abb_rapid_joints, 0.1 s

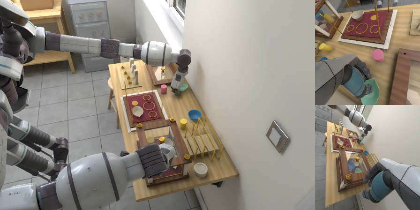R joints 110 88 -84 97 113 -61 -43, 627 -559 237, 0 -1 -100, 70 71 -1, 17, tips 21 39 153, 34 77 154, 9 77 154. L joints 96 7 -62 33 67 -89 -109, 933 118 31, 32 37 -87, 57 66 49, 20, tips 21 -38 153, 34 -78 155, 9 -78 154. Torso joints 459. Base. Camera 479 -1037 1067, 19 69 -70, 97 -25 1
T_ROB_R: MoveAbsJ [109.5,87.9,-84.3,97.0,113.1,-61.1,-42.6], vmax, fine, tool0;
T_ROB_R: g_MoveTo 17.4;
T_ROB_R: Set_thumb [21.3,38.9,153.1];
T_ROB_R: Set_index [33.8,76.6,154.3];
T_ROB_R: Set_middle [9.2,76.8,154.4];
T_ROB_L: MoveAbsJ [96.4,6.7,-62.5,32.6,66.5,-89.3,-109.3], vmax, fine, tool0;
T_ROB_L: g_MoveTo 19.6;
T_ROB_L: Set_thumb [20.9,-37.8,153.1];
T_ROB_L: Set_index [33.7,-77.6,154.6];
T_ROB_L: Set_middle [8.8,-78.1,154.2];
Set_torso [459.5];
Set_base [0.0,0.0,0.0];

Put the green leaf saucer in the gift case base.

T_ROB_R: g_MoveTo 17.8;
T_ROB_R: Set_thumb [21.3,39.7,153.1];
T_ROB_R: Set_index [33.8,75.9,154.3];
T_ROB_R: Set_middle [9.4,76.9,154.0];
T_ROB_L: g_MoveTo 17.5;
T_ROB_L: Set_thumb [20.9,-39.8,153.1];
T_ROB_L: Set_index [33.7,-75.6,154.6];
T_ROB_L: Set_middle [8.8,-77.9,154.1];
Set_base [0.1,0.0,0.0];
